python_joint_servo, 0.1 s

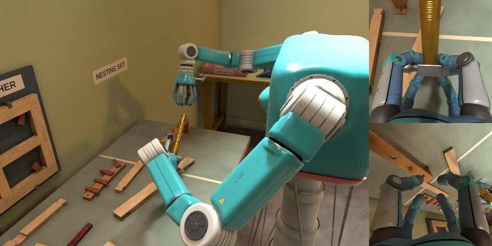R joints 54 45 -37 89 82 -94 -45, 504 -210 998, -2 34 -94, 0 94 34, 33, tips 0 -24 123, 23 0 123, 0 23 123, -24 0 123. L joints 29 34 -36 99 -107 65 -92, 440 97 882, 10 -69 -72, -70 -56 44, 28, tips 0 21 121, 21 0 121, 0 -21 121, -21 0 121. Torso joints 509. Base. Camera 70 853 1482, 34 -83 -45, -93 -36 -4
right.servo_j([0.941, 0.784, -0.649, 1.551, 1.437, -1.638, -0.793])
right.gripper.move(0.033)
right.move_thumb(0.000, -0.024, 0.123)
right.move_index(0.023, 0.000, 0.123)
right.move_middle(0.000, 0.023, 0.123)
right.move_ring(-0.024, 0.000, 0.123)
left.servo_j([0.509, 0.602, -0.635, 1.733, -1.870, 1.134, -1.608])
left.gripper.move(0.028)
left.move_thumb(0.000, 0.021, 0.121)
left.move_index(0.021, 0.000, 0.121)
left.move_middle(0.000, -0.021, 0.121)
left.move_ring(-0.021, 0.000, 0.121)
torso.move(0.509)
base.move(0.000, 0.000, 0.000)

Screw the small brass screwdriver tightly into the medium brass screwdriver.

right.servo_j([1.000, 0.804, -0.744, 1.431, 1.361, -1.667, -1.234])
right.gripper.move(0.034)
right.move_index(0.023, 0.000, 0.122)
left.servo_j([0.506, 0.603, -0.630, 1.735, -1.861, 1.130, -1.614])
left.gripper.move(0.012)
left.move_thumb(0.002, -0.007, 0.103)
left.move_index(-0.018, 0.008, 0.087)
left.move_middle(0.010, 0.009, 0.101)
left.move_ring(0.010, 0.010, 0.099)
